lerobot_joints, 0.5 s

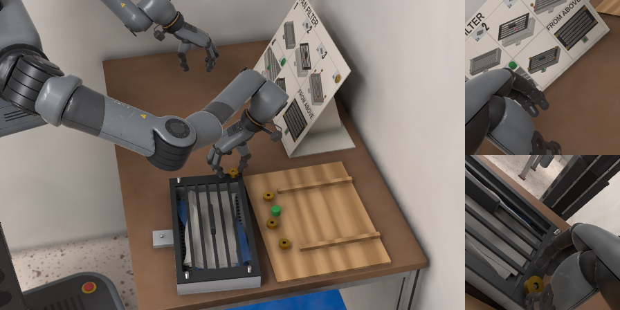R joints 51 45 -57 78 98 -103 -124, 512 -218 72, 1 0 -100, -96 27 -1, 35, tips 17 21 124, 26 72 124, 6 72 125, -13 41 67. L joints 66 68 -88 118 40 -47 67, 573 131 155, -1 2 -100, -95 32 2, 46, tips 17 -16 124, 26 -78 125, 6 -78 125, -15 -78 121. Torso joints 759. Base. Camera -52 -1448 1307, 32 68 -66, 90 -43 -1
{"right_j1.pos": 51.3, "right_j2.pos": 44.9, "right_j3.pos": -57.5, "right_j4.pos": 77.7, "right_j5.pos": 98.0, "right_j6.pos": -103.5, "right_j7.pos": -124.4, "right_grip.pos": 36, "right_thumb_x.pos": 17.1, "right_thumb_y.pos": 20.6, "right_thumb_z.pos": 123.8, "right_index_x.pos": 25.8, "right_index_y.pos": 71.5, "right_index_z.pos": 124.4, "right_middle_x.pos": 5.6, "right_middle_y.pos": 71.9, "right_middle_z.pos": 124.9, "right_ring_x.pos": -13.1, "right_ring_y.pos": 40.6, "right_ring_z.pos": 66.8, "left_j1.pos": 66.4, "left_j2.pos": 68.4, "left_j3.pos": -87.9, "left_j4.pos": 117.8, "left_j5.pos": 39.6, "left_j6.pos": -47.0, "left_j7.pos": 67.3, "left_grip.pos": 48, "left_thumb_x.pos": 17.0, "left_thumb_y.pos": -15.9, "left_thumb_z.pos": 123.6, "left_index_x.pos": 26.4, "left_index_y.pos": -77.9, "left_index_z.pos": 124.8, "left_middle_x.pos": 5.6, "left_middle_y.pos": -78.1, "left_middle_z.pos": 124.8, "left_ring_x.pos": -15.4, "left_ring_y.pos": -78.4, "left_ring_z.pos": 120.7, "t1.pos": 758.9, "forward.pos": 0.0, "left.pos": 0.0, "turn_left.pos": 0.0}

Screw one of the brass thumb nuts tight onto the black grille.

{"right_j1.pos": 55.2, "right_j2.pos": 43.3, "right_j3.pos": -63.5, "right_j4.pos": 76.5, "right_j5.pos": 97.2, "right_j6.pos": -106.1, "right_j7.pos": -133.0, "right_grip.pos": 33, "right_thumb_x.pos": 16.4, "right_thumb_y.pos": 22.6, "right_thumb_z.pos": 123.2, "right_index_x.pos": 25.8, "right_index_y.pos": 70.4, "right_index_z.pos": 124.9, "right_middle_x.pos": 5.6, "right_middle_y.pos": 70.4, "right_middle_z.pos": 124.9, "right_ring_x.pos": -13.3, "right_ring_y.pos": 40.6, "right_ring_z.pos": 66.9, "left_j1.pos": 66.4, "left_j2.pos": 68.6, "left_j3.pos": -87.9, "left_j4.pos": 117.9, "left_j5.pos": 39.7, "left_j6.pos": -46.9, "left_j7.pos": 67.3, "left_grip.pos": 48, "left_thumb_x.pos": 16.9, "left_thumb_y.pos": -15.0, "left_thumb_z.pos": 123.8, "left_index_x.pos": 26.5, "left_index_y.pos": -78.1, "left_index_z.pos": 124.8, "left_middle_x.pos": 5.6, "left_middle_y.pos": -78.6, "left_middle_z.pos": 124.1, "left_ring_x.pos": -15.2, "left_ring_y.pos": -78.6, "left_ring_z.pos": 120.7, "t1.pos": 758.1, "forward.pos": 0.1, "left.pos": 0.0, "turn_left.pos": 0.0}
